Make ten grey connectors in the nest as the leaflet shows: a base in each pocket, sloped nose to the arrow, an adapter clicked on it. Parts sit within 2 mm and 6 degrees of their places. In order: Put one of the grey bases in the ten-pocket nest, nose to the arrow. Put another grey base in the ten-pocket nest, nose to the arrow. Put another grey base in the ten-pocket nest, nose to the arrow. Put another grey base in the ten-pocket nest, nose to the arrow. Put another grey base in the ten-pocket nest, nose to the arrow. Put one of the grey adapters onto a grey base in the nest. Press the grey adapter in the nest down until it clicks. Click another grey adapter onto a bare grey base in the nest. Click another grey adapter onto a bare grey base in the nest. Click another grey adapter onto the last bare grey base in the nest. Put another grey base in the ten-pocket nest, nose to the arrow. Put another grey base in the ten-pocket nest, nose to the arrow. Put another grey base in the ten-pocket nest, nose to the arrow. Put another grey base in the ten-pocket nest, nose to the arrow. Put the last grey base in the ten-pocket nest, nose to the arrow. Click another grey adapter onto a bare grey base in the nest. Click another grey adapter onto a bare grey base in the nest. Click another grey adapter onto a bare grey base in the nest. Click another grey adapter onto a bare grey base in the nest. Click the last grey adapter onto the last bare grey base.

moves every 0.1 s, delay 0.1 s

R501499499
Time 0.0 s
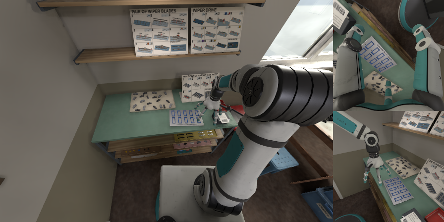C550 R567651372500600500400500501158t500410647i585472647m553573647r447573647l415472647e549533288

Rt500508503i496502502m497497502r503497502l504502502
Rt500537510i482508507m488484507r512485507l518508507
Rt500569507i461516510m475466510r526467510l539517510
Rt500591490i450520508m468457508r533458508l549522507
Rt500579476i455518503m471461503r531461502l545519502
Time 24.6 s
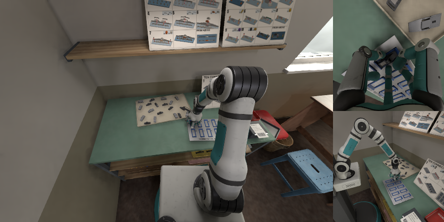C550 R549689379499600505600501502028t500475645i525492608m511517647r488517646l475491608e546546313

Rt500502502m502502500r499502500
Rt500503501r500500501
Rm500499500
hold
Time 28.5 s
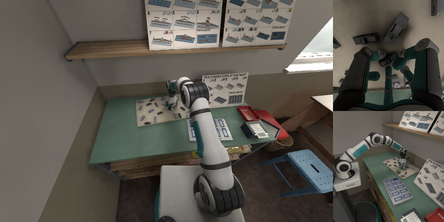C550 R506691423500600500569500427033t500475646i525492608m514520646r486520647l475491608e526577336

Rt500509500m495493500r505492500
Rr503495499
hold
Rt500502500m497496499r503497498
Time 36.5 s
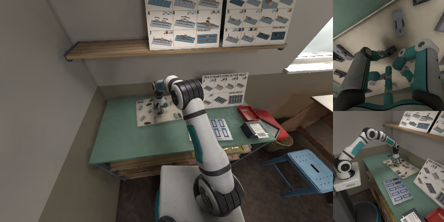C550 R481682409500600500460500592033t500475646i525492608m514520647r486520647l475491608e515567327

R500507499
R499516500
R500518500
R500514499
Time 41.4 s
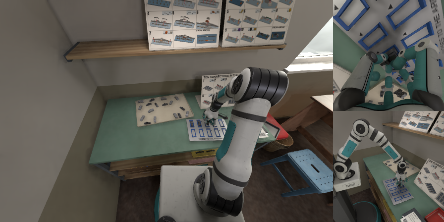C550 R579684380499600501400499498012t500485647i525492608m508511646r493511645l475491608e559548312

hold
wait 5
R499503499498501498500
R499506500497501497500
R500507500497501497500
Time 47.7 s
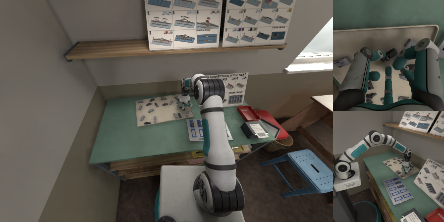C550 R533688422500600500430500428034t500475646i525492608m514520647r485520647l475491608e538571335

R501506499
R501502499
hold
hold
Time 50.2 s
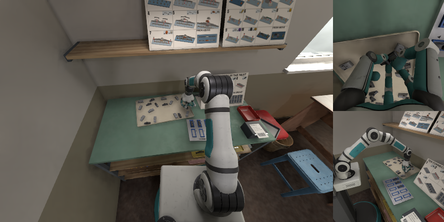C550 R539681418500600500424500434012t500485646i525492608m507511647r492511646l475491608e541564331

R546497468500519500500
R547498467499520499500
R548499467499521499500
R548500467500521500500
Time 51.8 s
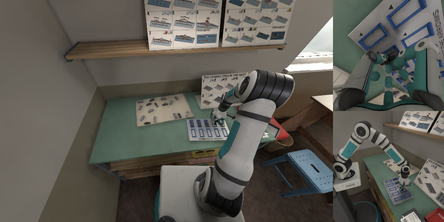C550 R594685380500600500400500497012t500485646i525492608m507511647r492511646l475491608e566551313

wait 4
R499500499
hold
hold
hold
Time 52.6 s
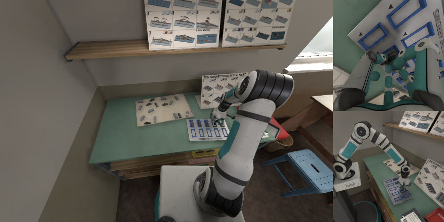C550 R594685380500600500400500497012t500485646i525492608m507511647r492511646l475491608e566551313

R500502500498500501500
R500505500496499503500
R501507500497499503500
R501506500498500502500
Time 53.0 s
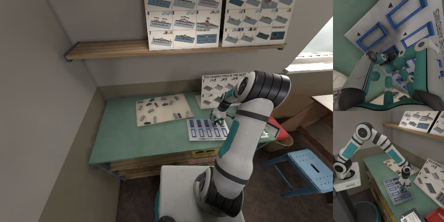C550 R594687380497600496400497497012t500485646i525492608m507511647r492511646l475491608e566552315

R500505499
R500503499
R500502499
R500501499
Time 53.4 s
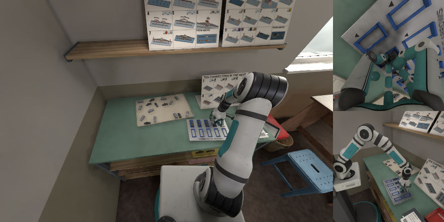C550 R594689380496600495400496497012t500485646i525492608m507511647r492511646l475491608e568554317

hold
R500500499
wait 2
Rt500487500m505507500r495507500
Rt500489498
Rt500488497m505507500r495507500
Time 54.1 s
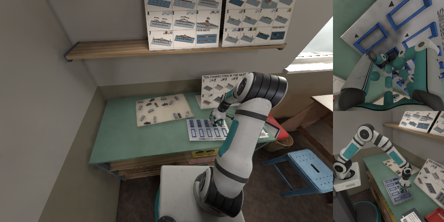C550 R594689380496600495400496497014t500484646i525492608m507512647r492512646l475491608e568555317

Rt500495500m506507500r494507500
Rt500500502m503504500r497504501
Rt500502503m502502500r498502501
Rm501500500r500500501
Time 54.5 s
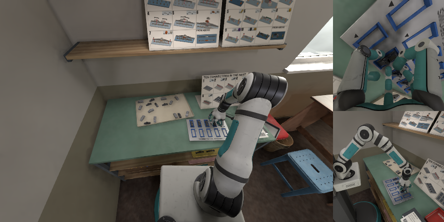C550 R594689380496600495400496497035t500473645i525492608m514520647r486520645l475491608e568555317

Rm500499500
Rt500501500
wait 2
R500490499
R498480500
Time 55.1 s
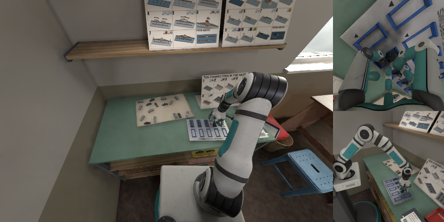C550 R594689380496600495400496497033t500476647i525492608m514520647r485520646l475491608e568555317

R491477504500503500500
R482481509500506499500
R471488515500510499500
R462493520500514499500
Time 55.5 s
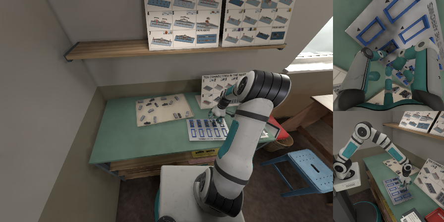C550 R590681382497600495400497501033t500476646i525492608m514520647r485520646l475491608e564551315

R454497524500518499500
R450498526500520499500
R449499527501522499500
R449499527501522499500
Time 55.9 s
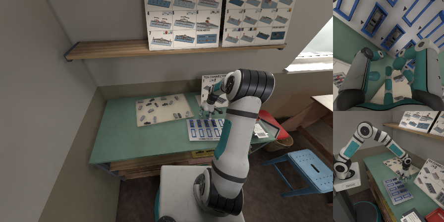C550 R572680392498600496403499526033t500476646i525492608m514520647r485520646l475491608e556552318

R449499527501522499500
R449499527501522499500
R449500527501522500500
R449499527501522500500
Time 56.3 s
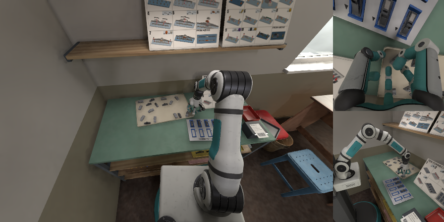C550 R552680403499600497415500552033t500476646i525492608m514520647r485520646l475491608e546556324

R449499527501522499500
R449499527501522499500
R449499527501522500500
R450499526501522500500
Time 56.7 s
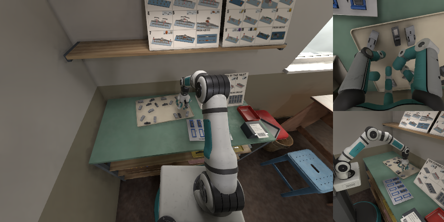C550 R530680415500600498436501577033t500476646i525492608m514520647r485520646l475491608e536564330

R453499525501519500500
R456500523502516500500
R462501520502512500500
R467502517501508501500
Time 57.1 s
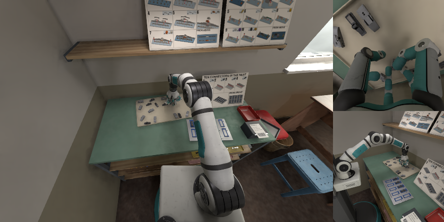C550 R507680427500600499465501594033t500476646i525492608m514520647r485520646l475491608e526576336

R474502514501504501500
R480503511
R487503507
R491503504500500500500
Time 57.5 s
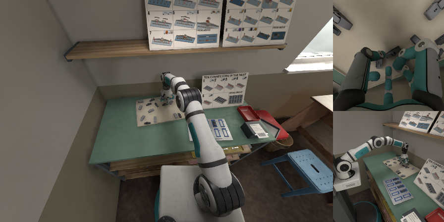C550 R495681433500600500472500596033t500476646i525492608m514520647r485520646l475491608e521588340

hold
hold
hold
R501499499
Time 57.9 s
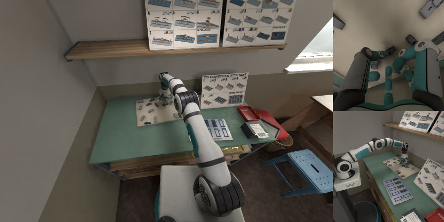C550 R492682435500600500472500596033t500476646i525492608m514520647r485520646l475491608e519592341

R501500499
R501507499
R501515499
R501517499
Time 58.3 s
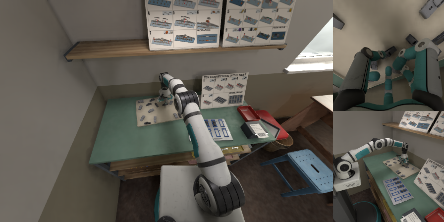C550 R492683435500600500472500596033t500476646i525492608m514520647r485520646l475491608e519592341

R501514499
R501509499
R501506499
R501502499
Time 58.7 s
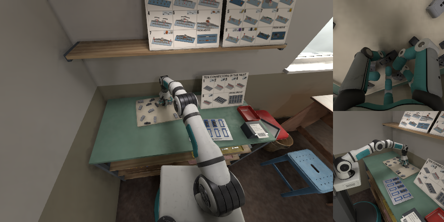C550 R492690435500600500472500596033t500476646i525492608m514520647r485520646l475491608e519596342

hold
hold
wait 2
R502498498
hold
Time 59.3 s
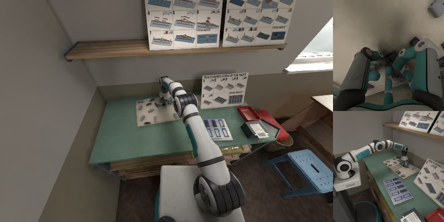C550 R492691435500600500472500596033t500476646i525492608m514520647r485520646l475491608e519596342

hold
hold
R501499499t500510500m495493500r505493500
hold
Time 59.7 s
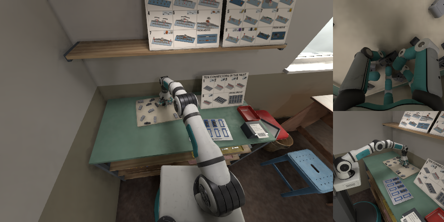C550 R492691435500600500472500596033t500476647i525492608m514520647r486520646l475491608e519596342

Rm495493500r505493500
Rr503495500
Rm498497500r502497500
Rt500503500m498496499r502497499
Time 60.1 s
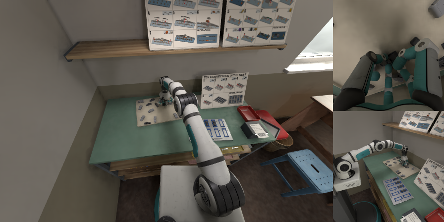C550 R492691435500600500472500596016t500484647i525492608m509513647r491513647l475491608e519596342

Rt500504499m497495498r503495498
Rt500505499m497494497r504494498
Rt500506497m496493496r504494497
Rr504494497
Rt500507495m497493495r504494496
hold
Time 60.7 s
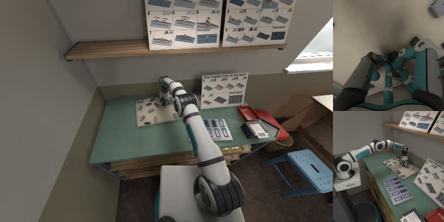C550 R492691435500600500472500596013t500485648i525492608m508511647r492512647l475491608e519596342

R501497499
R501489499
R502480498500501501500
R509476495500504501500
